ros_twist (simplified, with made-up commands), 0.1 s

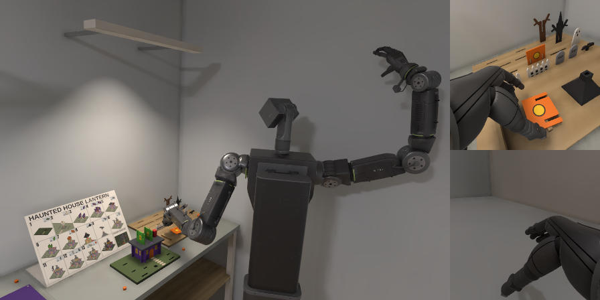R 127 -361 960, 96 28 -6, -8 45 89, 81, tips 13 -10 103, 18 89 104, 3 90 105, -11 90 102, -24 88 86. L 276 526 64, 39 -28 -87, -56 -83 2, 50, tips 13 3 104, 12 -81 105, 5 -37 62, -8 -34 55, -18 -33 50. Base. Camera -1123 108 818, 97 11 -21, 12 -99 6

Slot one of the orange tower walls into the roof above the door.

right_twist: {linear: {x: 0.000, y: 0.000, z: 0.000}, angular: {x: 0.00, y: 0.00, z: 0.00}}
right_gripper: {position: 0.081}
right_thumb: {thumb_x: 0.000, thumb_y: 0.000, thumb_z: 0.000}
right_index: {index_x: 0.000, index_y: 0.000, index_z: 0.000}
right_middle: {middle_x: 0.000, middle_y: 0.000, middle_z: 0.000}
right_ring: {ring_x: 0.000, ring_y: 0.000, ring_z: 0.000}
right_little: {little_x: 0.000, little_y: 0.000, little_z: 0.000}
left_twist: {linear: {x: -0.010, y: 0.006, z: -0.033}, angular: {x: -0.16, y: -0.13, z: -0.06}}
left_gripper: {position: 0.050}
left_thumb: {thumb_x: 0.000, thumb_y: 0.000, thumb_z: 0.000}
left_index: {index_x: 0.000, index_y: 0.000, index_z: 0.000}
left_middle: {middle_x: 0.000, middle_y: 0.000, middle_z: 0.000}
left_ring: {ring_x: 0.000, ring_y: 0.000, ring_z: 0.000}
left_little: {little_x: 0.000, little_y: 0.000, little_z: 0.000}
cmd_vel: {linear: {x: 0.000, y: 0.000}, angular: {z: 0.00}}
